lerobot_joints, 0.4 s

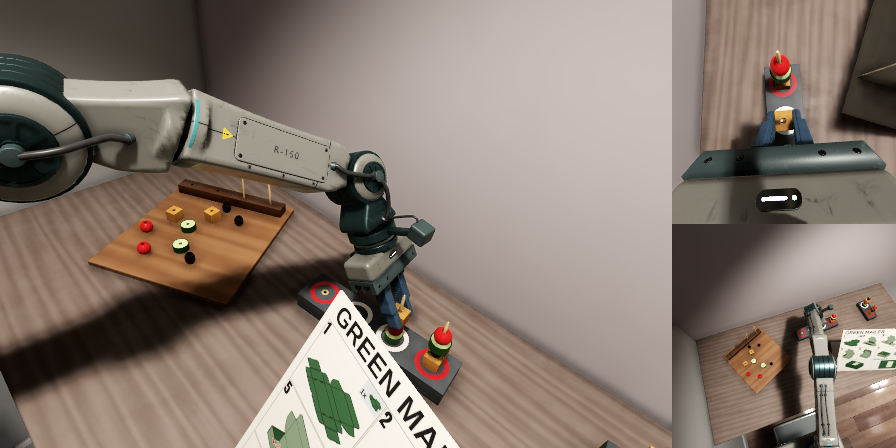R joints 16 65 -2 51 -31 56 -96, 729 -317 91, 4 -50 -87, -100 -8 0, 23. Torso joints 586. Base. Camera 363 -480 547, 61 51 -61, 68 -72 8
{"j1.pos": 16.4, "j2.pos": 64.8, "j3.pos": -2.3, "j4.pos": 51.3, "j5.pos": -31.3, "j6.pos": 56.2, "j7.pos": -95.9, "grip.pos": 21, "t1.pos": 585.5, "forward.pos": 0.0, "left.pos": 0.0, "turn_left.pos": 0.0}

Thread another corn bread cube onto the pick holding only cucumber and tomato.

{"j1.pos": 16.3, "j2.pos": 65.1, "j3.pos": -2.4, "j4.pos": 51.3, "j5.pos": -31.4, "j6.pos": 55.9, "j7.pos": -95.7, "grip.pos": 19, "t1.pos": 585.4, "forward.pos": 0.0, "left.pos": 0.0, "turn_left.pos": 0.0}
